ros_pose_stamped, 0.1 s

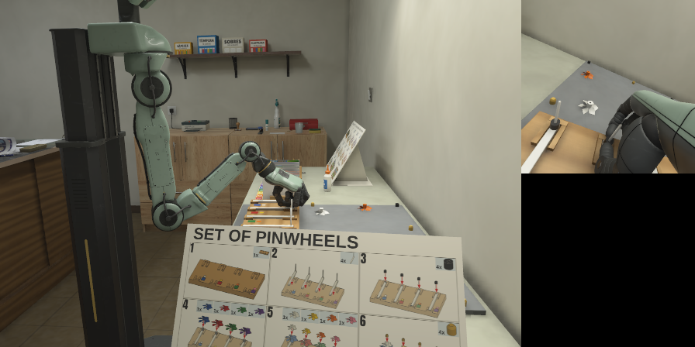R 516 133 49, 10 19 -98, 97 -22 6, 4, tips 24 39 129, 25 70 131, 8 54 75, -14 52 68. Base. Camera 476 -1281 498, -5 97 -22, 100 5 -2
pose: {position: {x: 0.5157, y: 0.1328, z: 0.0494}, orientation: {x: -0.773, y: -0.624, z: -0.101, w: 0.042}}
gripper: {position: 0.0039}
thumb: {thumb_x: 0.0235, thumb_y: 0.0388, thumb_z: 0.1286}
index: {index_x: 0.0252, index_y: 0.0698, index_z: 0.1306}
middle: {middle_x: 0.0082, middle_y: 0.0538, middle_z: 0.0755}
ring: {ring_x: -0.0136, ring_y: 0.0519, ring_z: 0.0678}
base: {forward: 0.0000, left: 0.0000, turn_left: 0.000}

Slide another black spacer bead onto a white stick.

pose: {position: {x: 0.5157, y: 0.1328, z: 0.0543}, orientation: {x: -0.774, y: -0.624, z: -0.101, w: 0.042}}
gripper: {position: 0.0085}
thumb: {thumb_x: 0.0236, thumb_y: 0.0338, thumb_z: 0.1296}
index: {index_x: 0.0242, index_y: 0.0748, index_z: 0.1306}
middle: {middle_x: 0.0082, middle_y: 0.0534, middle_z: 0.0762}
ring: {ring_x: -0.0136, ring_y: 0.0519, ring_z: 0.0688}
base: {forward: 0.0002, left: 0.0000, turn_left: 0.000}
